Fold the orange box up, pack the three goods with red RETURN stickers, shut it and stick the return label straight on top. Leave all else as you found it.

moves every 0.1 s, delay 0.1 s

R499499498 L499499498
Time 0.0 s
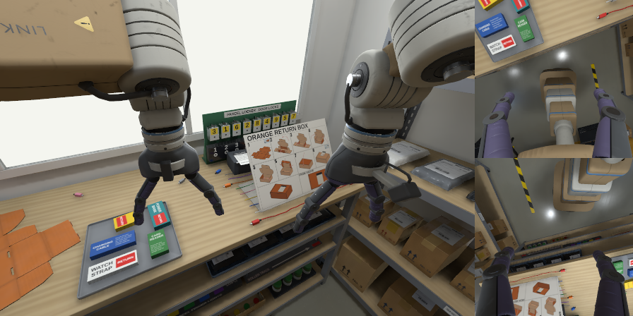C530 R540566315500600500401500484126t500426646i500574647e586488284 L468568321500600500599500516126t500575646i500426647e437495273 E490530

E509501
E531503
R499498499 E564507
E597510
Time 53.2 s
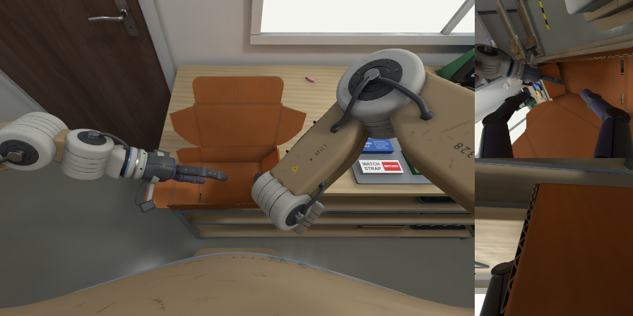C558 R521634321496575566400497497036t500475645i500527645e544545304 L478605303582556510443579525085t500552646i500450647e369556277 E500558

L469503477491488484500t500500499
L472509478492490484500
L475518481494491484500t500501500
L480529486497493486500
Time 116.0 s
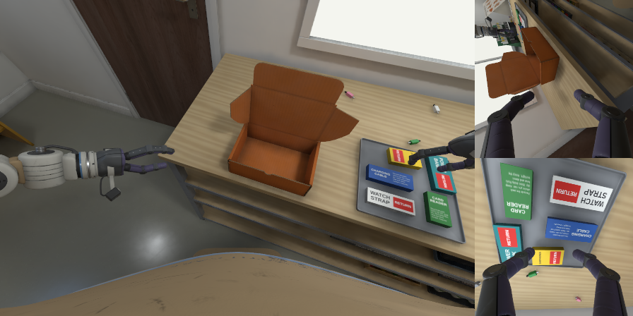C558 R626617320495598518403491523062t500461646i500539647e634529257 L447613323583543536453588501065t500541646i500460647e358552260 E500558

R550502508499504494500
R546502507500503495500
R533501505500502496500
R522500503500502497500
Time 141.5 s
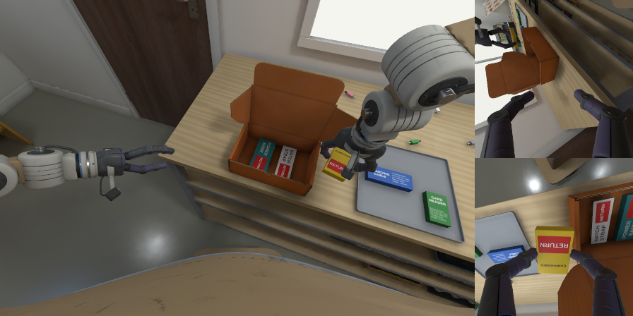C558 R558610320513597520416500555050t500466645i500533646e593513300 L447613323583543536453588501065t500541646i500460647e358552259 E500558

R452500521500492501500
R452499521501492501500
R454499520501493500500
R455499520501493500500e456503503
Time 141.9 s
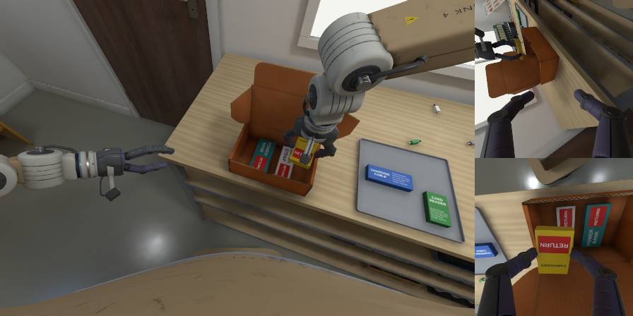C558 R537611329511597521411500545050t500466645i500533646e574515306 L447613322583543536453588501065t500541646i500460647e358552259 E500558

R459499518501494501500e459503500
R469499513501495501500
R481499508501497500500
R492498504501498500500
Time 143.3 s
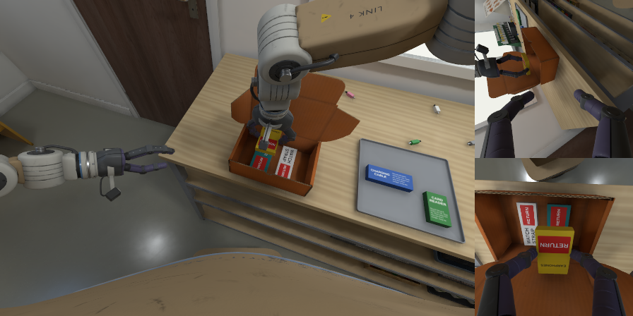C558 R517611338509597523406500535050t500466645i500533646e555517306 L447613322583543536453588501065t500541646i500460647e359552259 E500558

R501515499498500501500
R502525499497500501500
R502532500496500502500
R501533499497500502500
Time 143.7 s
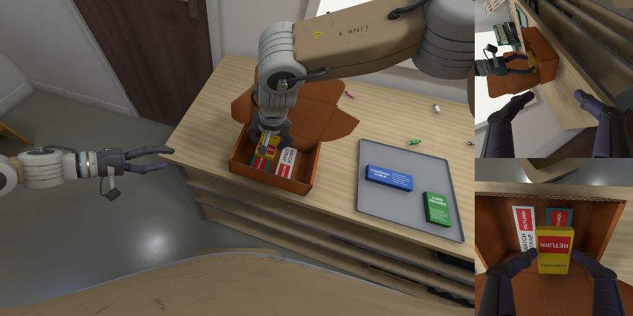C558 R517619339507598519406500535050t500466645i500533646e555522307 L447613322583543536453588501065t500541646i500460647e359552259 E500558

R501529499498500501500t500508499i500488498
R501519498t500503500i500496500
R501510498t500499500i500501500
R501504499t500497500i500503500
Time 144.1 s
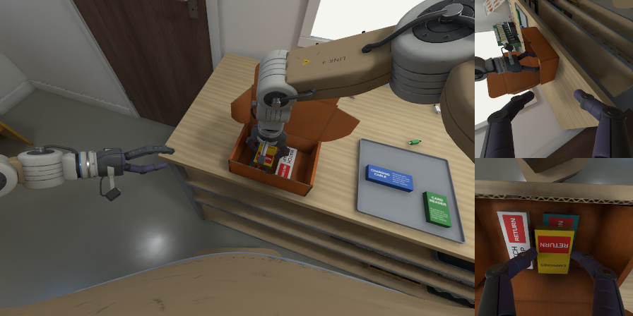C558 R517631338506599516406500535052t500465646i500534647e554531308 L447613322583543536453588501065t500541646i500460647e359552259 E500558

R501501499t500496500i500504500
hold
hold
R501495498
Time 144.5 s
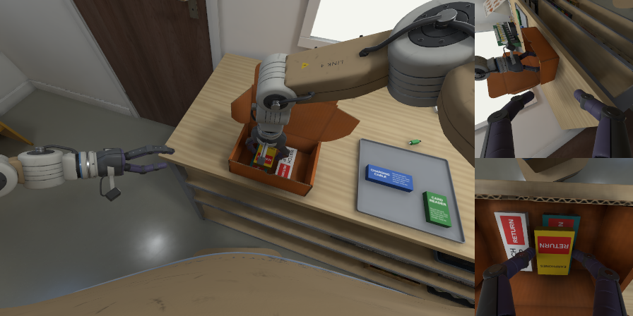C558 R517632339506599516406500535059t500461646i500537647e553532308 L447613322583543536453588501065t500541646i500460647e359552259 E500558

R501490497501500500500i500501500
R501480495503500500500e503484500
R504470491504500501500e509476500
R514466486504500504500
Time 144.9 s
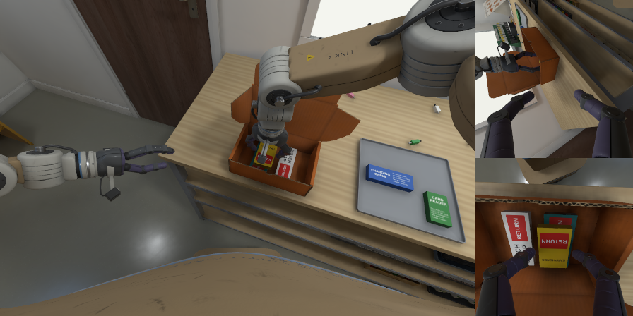C558 R517626337506598519406499535060t500461646i500538647e555528308 L447612322583543536453588501065t500541646i500460647e359552259 E500558

R524467482504500508500
R533474479504500511500
R537480479504500512500
R530486483503500510500
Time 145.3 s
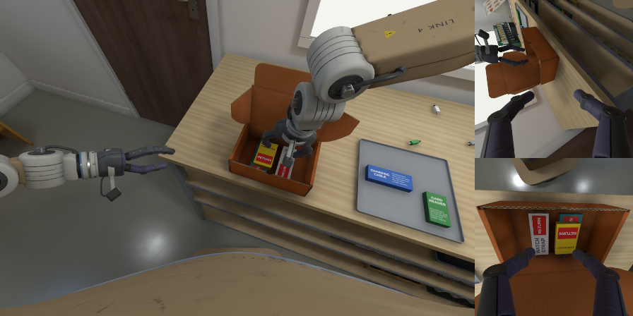C558 R528614330493596526407484534061t500461646i500538647e574519307 L448613322583543536453588501065t500541646i500460647e359552259 E500558

R518491488501500507500
R509495493
R503498497500500501500
hold
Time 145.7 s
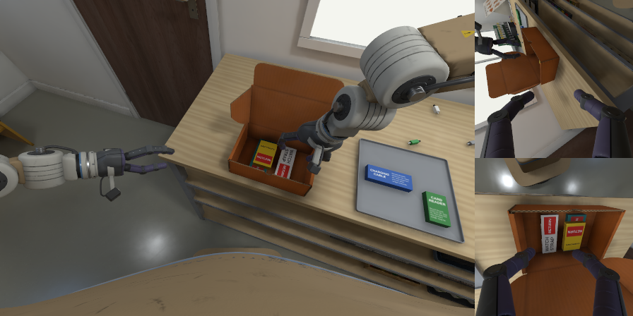C558 R534610326485595528409476534061t500461646i500538647e591518302 L447613323583543536453588501065t500541646i500460647e358552259 E500558

hold
B500500499
B500500491
B500501476
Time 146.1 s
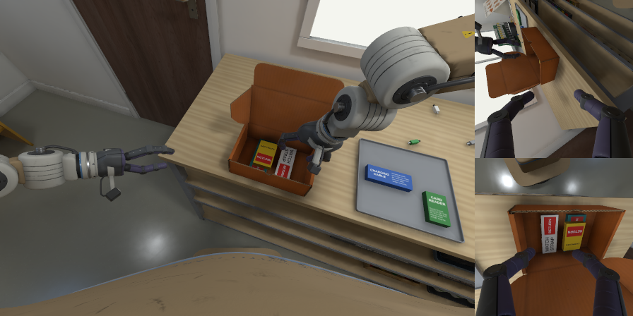C558 R534611326485595528409476534061t500461646i500538647e592518302 L447613322583543536453588501065t500541646i500460647e358552259 E500558

B501502459
B501503446
B501503437
R501499499 B501503436
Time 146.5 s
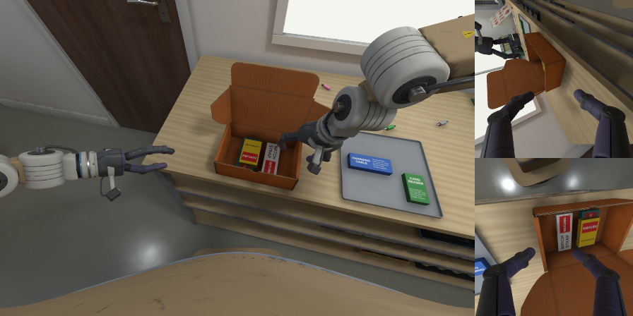C558 R534611326485595528409476534061t500461646i500538647e590518304 L447613323583543536453588501065t500541646i500460647e358552256 E500558

B501503439
B501502447
B500502459
B500501475
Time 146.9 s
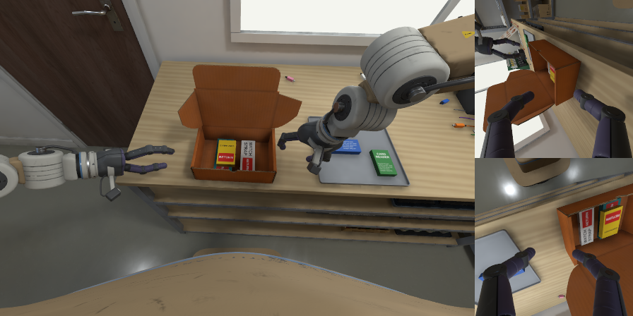C558 R534611326485595528409476534061t500461646i500538647e591518304 L447613322583543536453588501065t500541646i500460647e358552257 E500558

hold
hold
hold
hold
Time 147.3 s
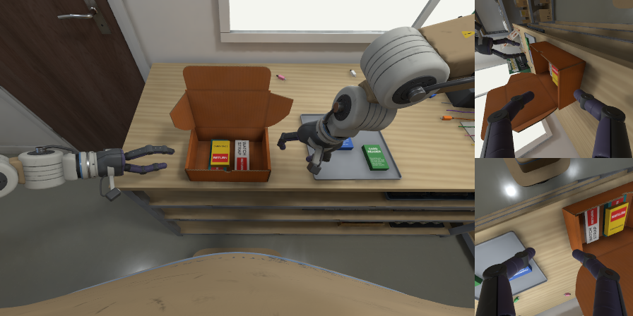C558 R534611326485595528409476534061t500461646i500538647e592518302 L447613322583543536453588501065t500541646i500460647e358552259 E500558

hold
R501498505t500505500i500495500 L507495497500499498500
R500498512500499502500 L514490495501498496500
R499495518500495508500t500505500i500495500 L524484493502496492500
R497492520501491513500t500507499i500489498 L531480490502494490500
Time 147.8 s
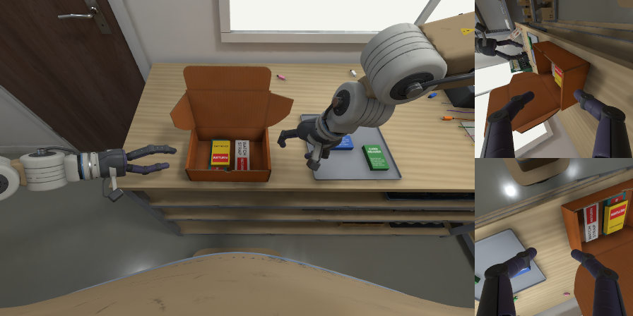C558 R534610329484595528409475534054t500465646i500535647e593519302 L450611322584541537456590501065t500541646i500460647e359553259 E500558

R495488516502487520500t500501500i500499500 L530481490502494490500
R492484512502484525500 L524484491502496491500
R491482511501484528500 L515490494501498495500
R492482512499487529500i500501500 L507495497501499498500
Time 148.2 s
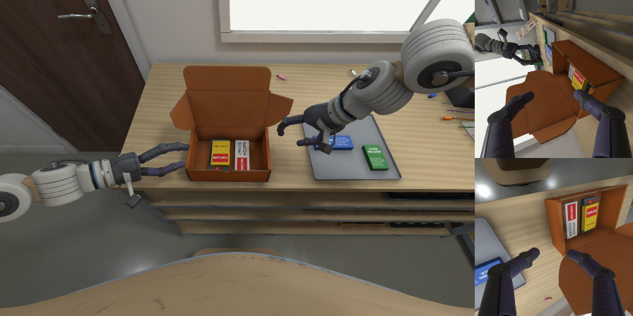C558 R530606336455586524415451517047t500468646i500531646e607525295 L461604318585528544469595500065t500541646i500460647e360558259 E500558

R494482516494493528500 L503499499
R495481518488499528500e501520498 L504500500
R497479519484505527500e497519503 L513500500
R498478519481507526500e494524504 L524501500
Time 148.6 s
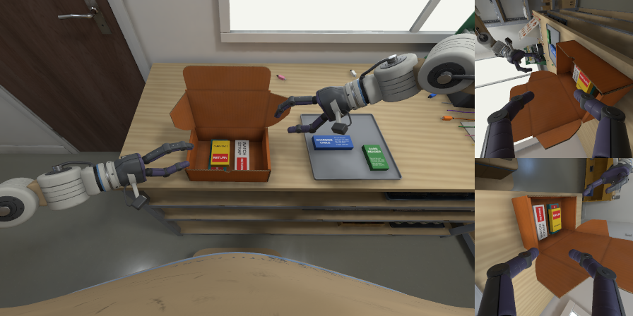C558 R527598343422561511440421515048t500467646i500532646e613534291 L464603318585526545471596501065t500541646i500460647e361560259 E500558

R497478519480508526500 L537503501
R494478519480508525500 L547505503
R487481516485507521500 L550505503e534528527
R479485511491505517500 L548505502
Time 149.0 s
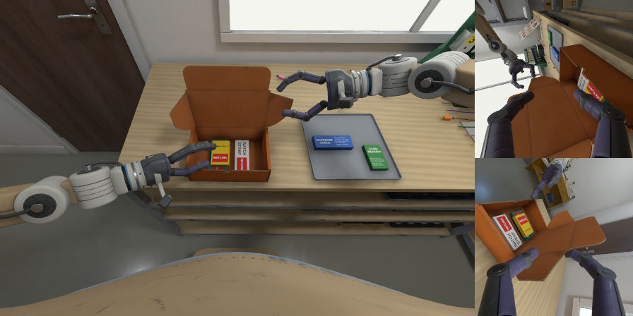C558 R525587352405530507476413544048t500467646i500532646e610545292 L479605319585526545471596501065t500541646i500460647e369569267 E500558

R475489506497503511500 L540506501
R476494502502502505500 L529509500
R483497499507501502500 L517511499
R493499498512500501500 L507512498
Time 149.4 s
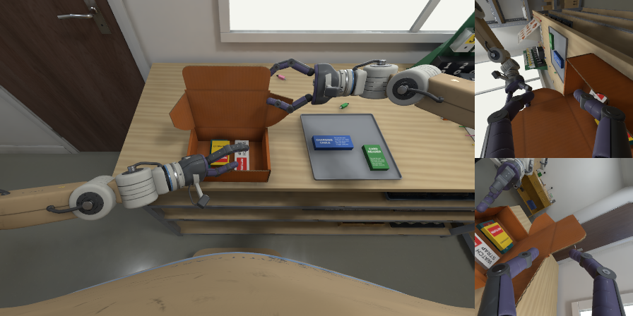C558 R515583356402514510493414550048t500467646i500532646e604552293 L497608320585526545471596501065t500541646i500460647e383579274 E500558

R497500495520499499500 L502509498
R499500493527499498500 L500507499
R499499491530499497500 Lt500505500
R499500489532500495500 Lt500508500
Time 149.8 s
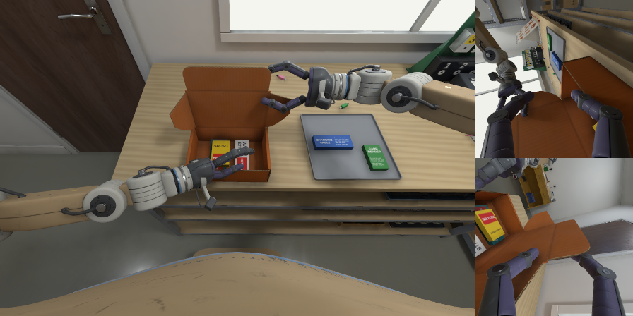C558 R513583355402512513491403523048t500467646i500532646e606553292 L499612320585526546470596501059t500536646i500460647e386581274 E500558

R498501488532501494500e510493495 Lt500510500
R498503489532501493500 Lt500511500
R499505490534501492500i500501501 Lt500512500
R498508491534502492500 Lt500513500
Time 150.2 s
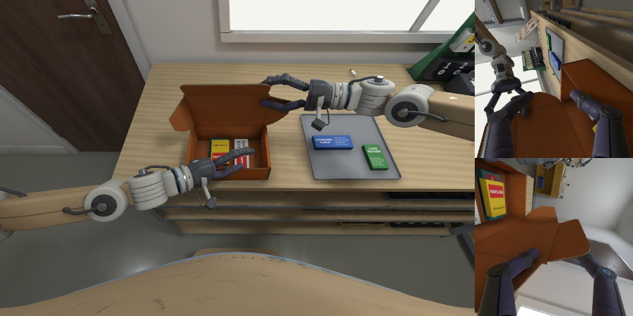C558 R512584350403513519483404477048t500467646i500532646e610551290 L499612321585526545470595501059t500536645i500460647e386581274 E500558

R498512493532502493500 Lt500514500
R499517495529502494500 Lt500514501
R499522497520503496500t500494501 Lt500515501
R498524499510503499500t500492502 L499504499t500516500
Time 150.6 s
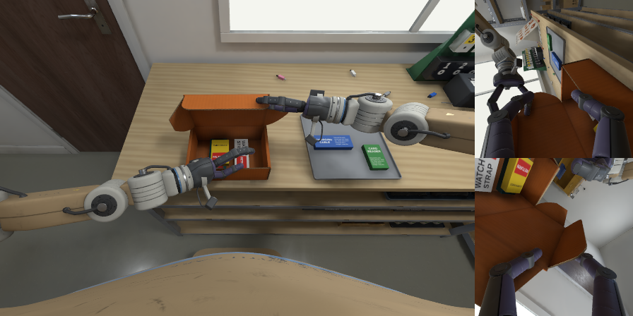C558 R512589348404511528474426438044t500473645i500533647e611554288 L499611321585526546471596501061t500537645i500460647e386581275 E500558

R498520500503502500500t500491502i500498500 Lt500516500
R499514501499502501500t500491502 Lt500517500
R499508501t500492501i500495500 Lt500518500
Rt500498500i500497499
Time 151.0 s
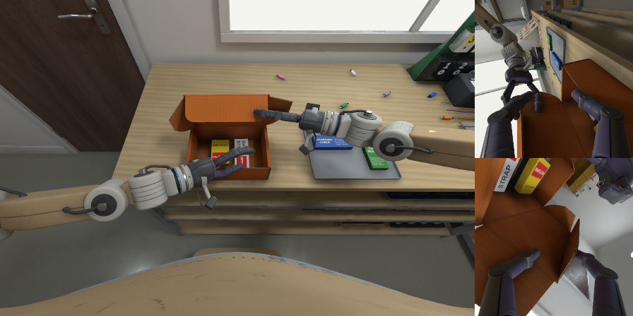C558 R512596348405508532472431434052t500468646i500537647e609559287 L499611321585526545471596501061t500538646i500460647e386581275 E500558

R500502500t500507499i500491499 Lt500519500
R500502500499500499500t500513497i500483496
Rt500517495i500474493 Lt500520499
Rt500494501i500497500 Lt500520499
